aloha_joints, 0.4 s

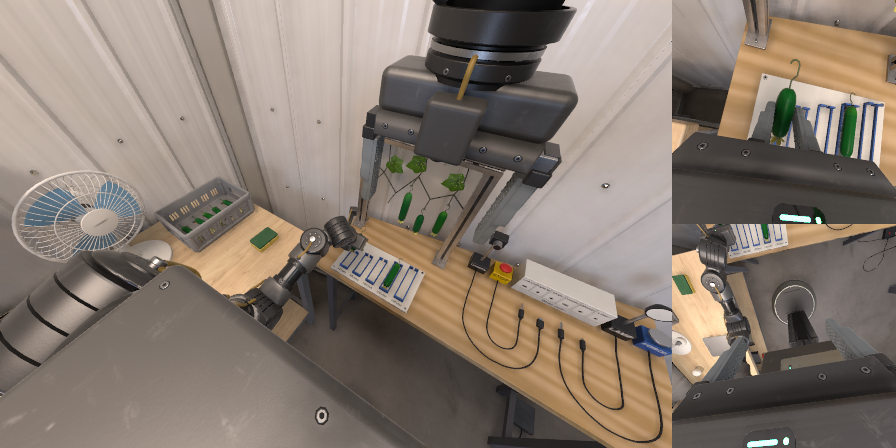R joints 154 -3 -98 102 -56 59 -150, 311 55 622, 0 0 -100, 0 -100 0, 110. L joints 14 10 -6 97 -28 -73 33, 603 249 119, 58 -2 -81, -5 -100 -1, 26. Torso joints 927. Base. Camera 117 42 782, 58 35 -74, 52 -85 0
[0.252, 0.168, -0.102, 1.696, -0.487, -1.269, 0.583, 0.23, 2.693, -0.056, -1.708, 1.772, -0.975, 1.034, -2.625, 1.00, 0.927, 0.000, 0.000, 0.000]

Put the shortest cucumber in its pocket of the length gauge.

[0.359, 0.026, 0.122, 1.480, -0.669, -1.517, 0.499, 0.16, 2.692, -0.057, -1.708, 1.771, -0.974, 1.034, -2.625, 1.00, 0.927, 0.000, 0.000, 0.000]
